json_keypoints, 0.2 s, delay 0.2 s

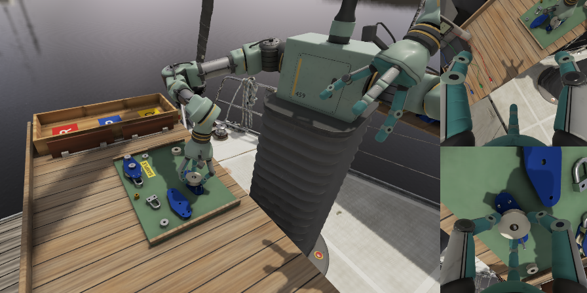R 457 -192 904, 15 -5 -99, 33 -94 10, 51, tips 0 -32 146, 29 17 147, -29 17 146. L 357 182 1256, 52 -28 -81, -39 -92 7, 142, tips 0 82 147, 71 -41 147, -71 -41 147. Base. Camera 870 279 1465, -62 -54 -57, -68 73 5
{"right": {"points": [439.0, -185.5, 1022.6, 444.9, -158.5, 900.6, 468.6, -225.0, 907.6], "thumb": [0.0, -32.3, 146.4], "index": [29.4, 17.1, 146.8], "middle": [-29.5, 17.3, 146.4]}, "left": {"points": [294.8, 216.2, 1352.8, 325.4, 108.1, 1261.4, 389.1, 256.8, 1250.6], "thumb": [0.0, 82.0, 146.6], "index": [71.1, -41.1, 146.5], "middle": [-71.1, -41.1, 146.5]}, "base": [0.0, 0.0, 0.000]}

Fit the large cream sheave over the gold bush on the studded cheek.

{"right": {"points": [458.1, -191.4, 1015.0, 449.1, -165.5, 894.8, 468.2, -218.3, 895.1], "thumb": [0.0, -20.2, 142.5], "index": [14.0, 7.3, 141.7], "middle": [-15.8, 9.1, 141.5]}, "left": {"points": [295.0, 216.1, 1352.7, 325.6, 108.0, 1261.3, 389.2, 256.7, 1250.6]}}
